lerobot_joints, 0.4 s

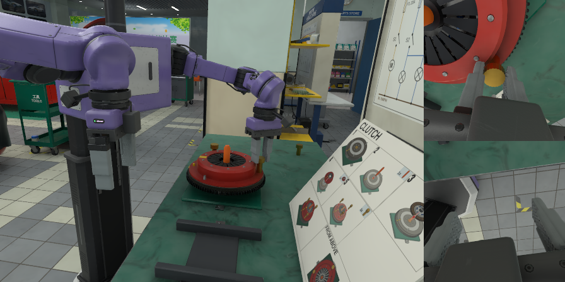R joints 134 71 46 126 -52 -95 48, 410 -281 186, 2 1 -100, 49 -87 0, 94. L joints 73 39 101 98 -66 -113 -119, 512 142 113, 0 0 -100, 54 84 0, 27. Torso joints 762. Base. Camera 822 -564 401, -54 78 -30, 81 58 4
{"right_j1.pos": 134.1, "right_j2.pos": 70.9, "right_j3.pos": 45.7, "right_j4.pos": 125.9, "right_j5.pos": -51.6, "right_j6.pos": -95.5, "right_j7.pos": 48.2, "right_grip.pos": 100, "left_j1.pos": 73.3, "left_j2.pos": 39.3, "left_j3.pos": 101.5, "left_j4.pos": 97.6, "left_j5.pos": -65.7, "left_j6.pos": -112.6, "left_j7.pos": -119.1, "left_grip.pos": 29, "t1.pos": 762.5, "forward.pos": 0.0, "left.pos": 0.0, "turn_left.pos": 0.0}

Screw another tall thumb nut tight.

{"right_j1.pos": 134.1, "right_j2.pos": 70.9, "right_j3.pos": 45.7, "right_j4.pos": 125.9, "right_j5.pos": -51.6, "right_j6.pos": -95.5, "right_j7.pos": 48.2, "right_grip.pos": 100, "left_j1.pos": 73.3, "left_j2.pos": 39.3, "left_j3.pos": 101.5, "left_j4.pos": 97.6, "left_j5.pos": -65.6, "left_j6.pos": -112.7, "left_j7.pos": -119.6, "left_grip.pos": 49, "t1.pos": 762.5, "forward.pos": -0.2, "left.pos": 0.0, "turn_left.pos": 0.0}
